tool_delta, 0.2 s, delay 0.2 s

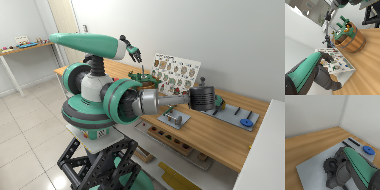R 424 655 886, 10 91 41, 97 0 -23, 33, tips 15 13 110, 15 79 110, 6 44 72, -10 40 64, -21 39 57. L -84 445 1299, 37 93 -3, -50 23 83, 76, tips 16 -1 124, 24 -93 126, 6 -92 125, -10 -40 66, -21 -39 60. Base. Camera 669, -5 52 86, 100 9 0

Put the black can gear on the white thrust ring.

R504500491500500499485t500506499i501495499m500500495r500500495l500500496 L500500500500500500499t500500500m500500500r500500500l500500500 B500500500
